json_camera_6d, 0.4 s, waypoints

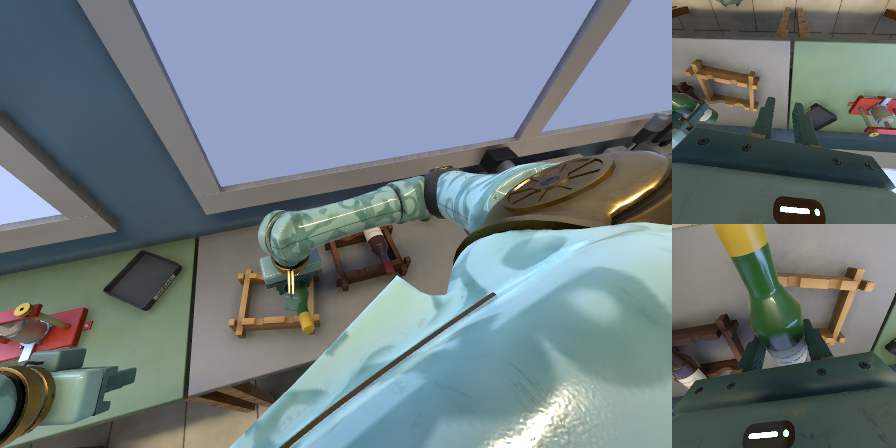R -95 138 597, -9 57 81, -94 23 -26, 49. L -323 223 385, -2 34 94, -100 3 -3, 26. Base. Head -45 52. Camera 689, 0 -61 -79
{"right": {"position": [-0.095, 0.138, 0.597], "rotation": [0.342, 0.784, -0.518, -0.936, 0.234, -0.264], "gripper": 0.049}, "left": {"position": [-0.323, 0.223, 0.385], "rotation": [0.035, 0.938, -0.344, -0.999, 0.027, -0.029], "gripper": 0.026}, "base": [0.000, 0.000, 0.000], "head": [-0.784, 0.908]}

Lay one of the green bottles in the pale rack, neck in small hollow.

{"right": {"position": [-0.175, 0.131, 0.643], "rotation": [0.007, 0.943, -0.332, -0.944, -0.103, -0.312], "gripper": 0.039}, "left": {"position": [-0.322, 0.223, 0.384], "rotation": [0.035, 0.938, -0.344, -0.999, 0.027, -0.029], "gripper": 0.026}, "base": [0.000, 0.000, 0.000], "head": [-0.783, 0.908]}
